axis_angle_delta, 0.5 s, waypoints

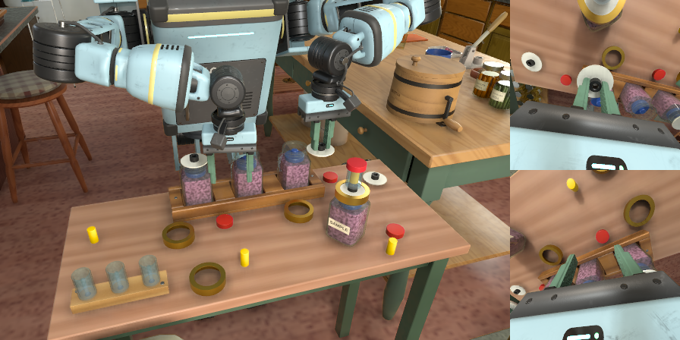R 453 -51 145, 1 1 -100, -21 -98 -1, 69. L 425 174 180, 1 0 -100, 2 -100 0, 20. Base. Camera 1166 -198 627, -81 23 -54, 27 96 0

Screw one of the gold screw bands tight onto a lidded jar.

right position: 11.0 -6.6 -5.9; rotation: -0.02 -0.01 1.00 7.2; gripper: 8.9
left position: -5.4 -11.7 1.1; rotation: -0.02 0.01 1.00 10.9; gripper: 0.9
base: 0.0 0.0 0.0
